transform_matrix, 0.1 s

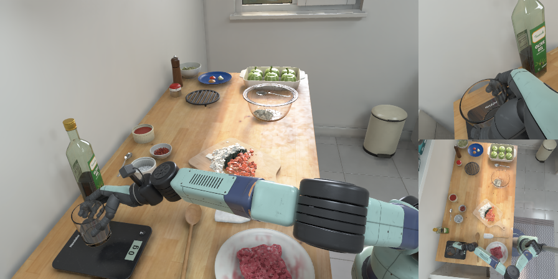R 793 113 991, 53 66 -54, 79 -62 2, 66, tips 16 7 124, 21 87 125, 4 89 125, -12 88 122, -27 82 109. Camera 348 559 1556, 22 -81 -54, -97 -22 -6
matrix: 0.315 0.787 0.530 0.793 0.434 -0.616 0.657 0.113 0.844 0.024 -0.536 0.991; gripper: 0.066; thumb: 0.016 0.007 0.124; index: 0.021 0.087 0.125; middle: 0.004 0.089 0.125; ring: -0.012 0.088 0.122; little: -0.027 0.082 0.109

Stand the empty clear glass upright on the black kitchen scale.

matrix: 0.314 0.787 0.531 0.799 0.435 -0.617 0.656 0.116 0.844 0.025 -0.536 0.985; gripper: 0.051; thumb: 0.019 0.047 0.116; index: 0.020 0.065 0.123; middle: 0.005 0.075 0.123; ring: -0.013 0.084 0.122
